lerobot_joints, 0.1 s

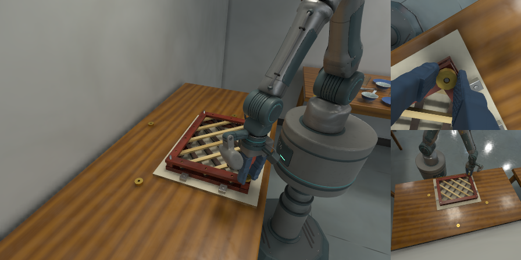R joints -35 27 122 -1 26 104, 413 268 72, 7 4 -100, 92 37 8, 26. Torso joints 202. Base. Camera 585 742 576, -3 -83 -56, -100 3 2
{"j1.pos": -35.1, "j2.pos": 26.9, "j3.pos": 122.4, "j4.pos": -1.1, "j5.pos": 25.8, "j6.pos": 104.2, "grip.pos": 29, "t1.pos": 202.1, "forward.pos": 0.0, "left.pos": 0.0, "turn_left.pos": 0.0}

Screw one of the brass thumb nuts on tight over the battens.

{"j1.pos": -35.8, "j2.pos": 27.0, "j3.pos": 122.1, "j4.pos": -7.0, "j5.pos": 27.2, "j6.pos": 138.0, "grip.pos": 19, "t1.pos": 202.1, "forward.pos": 0.0, "left.pos": 0.0, "turn_left.pos": 0.0}
